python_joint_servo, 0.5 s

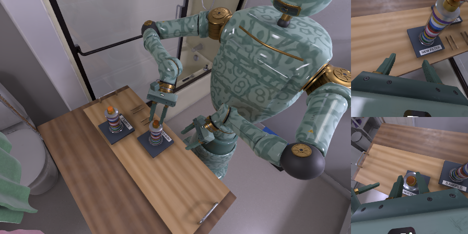R joints 71 51 -78 126 64 -74 -109, 483 -129 1036, 58 34 -74, 50 -87 0, 33. L joints 90 15 -122 122 44 -82 -54, 401 -14 939, 60 -32 -74, -49 -87 -2, 71. Torso joints 388. Base. Camera 734 177 1597, -46 -38 -80, -74 67 11
right.servo_j([1.236, 0.892, -1.368, 2.203, 1.111, -1.296, -1.906])
right.gripper.move(0.033)
left.servo_j([1.562, 0.260, -2.129, 2.125, 0.766, -1.431, -0.946])
left.gripper.move(0.071)
torso.move(0.388)
base.move(0.000, 0.000, 0.000)

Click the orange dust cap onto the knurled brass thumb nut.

right.servo_j([1.213, 0.887, -1.374, 2.191, 1.077, -1.276, -1.911])
